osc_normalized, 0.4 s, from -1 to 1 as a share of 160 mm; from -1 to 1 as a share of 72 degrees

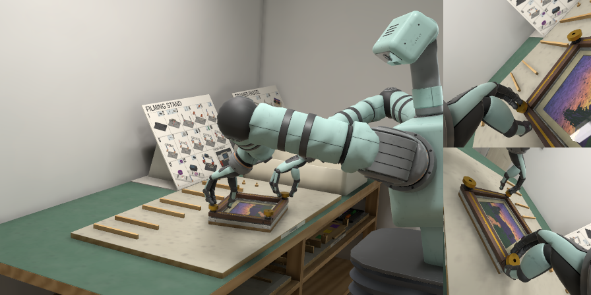R 483 -167 67, 0 0 -100, 87 50 0, 21, tips 13 23 104, 20 56 105, 5 57 105. L 565 58 78, 2 0 -100, -100 -9 -2, 33, tips 12 -16 105, 20 -62 105, 5 -62 105. Base. Camera -228 1447 560, 49 -85 -20, -86 -50 4

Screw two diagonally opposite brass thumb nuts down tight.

[0.002, -0.003, -0.001, 0.000, 0.000, 0.000, 0.94, 0.009, 0.102, -0.056, -0.007, -0.064, -0.022, -0.005, -0.060, -0.028, 0.000, 0.000, 0.000, 0.000, 0.000, 0.000, 0.09, 0.000, 0.000, 0.000, 0.000, 0.000, 0.000, 0.000, 0.000, 0.000, 0.000, 0.000, 0.000]
